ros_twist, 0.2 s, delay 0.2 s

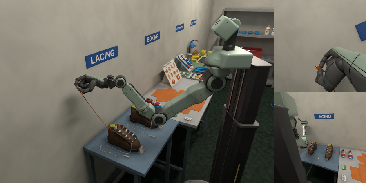R 887 38 530, 72 58 -38, 69 -59 41, 0, tips 22 44 128, 26 68 130, 8 54 75, -14 52 67. Base. Camera 508 1066 1002, 2 -90 -43, -100 -2 -1

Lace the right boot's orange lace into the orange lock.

twist: {linear: {x: -0.175, y: -0.142, z: 0.092}, angular: {x: 0.22, y: -0.41, z: -0.07}}
gripper: {position: 0.000}
thumb: {thumb_x: 0.000, thumb_y: 0.000, thumb_z: 0.000}
index: {index_x: 0.000, index_y: 0.000, index_z: 0.000}
middle: {middle_x: 0.000, middle_y: 0.000, middle_z: 0.000}
ring: {ring_x: 0.000, ring_y: 0.000, ring_z: 0.000}
cmd_vel: {linear: {x: 0.000, y: 0.000}, angular: {z: 0.00}}
